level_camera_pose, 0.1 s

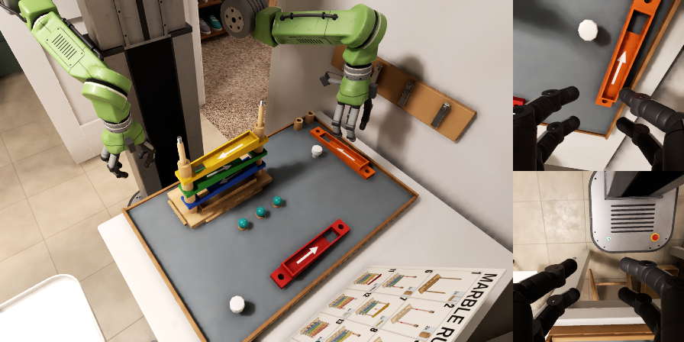R -291 647 557, -5 100 7, 79 0 62, 44, tips 18 -30 146, 18 30 147, -18 30 146, -18 -30 147. L 278 545 617, 16 98 -13, 60 1 80, 41, tips 18 29 147, 18 -28 147, -18 -28 147, -18 29 146. Base. Camera 1446, 4 76 65, 100 -6 0
R427662389495600507579500562044t500500500i500500500m500500500r500500500 L569636404516598487560501580041t500500500i500500500m500500500r500500500 B500500500

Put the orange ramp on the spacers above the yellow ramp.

L571641408508599492570500572041m500499500
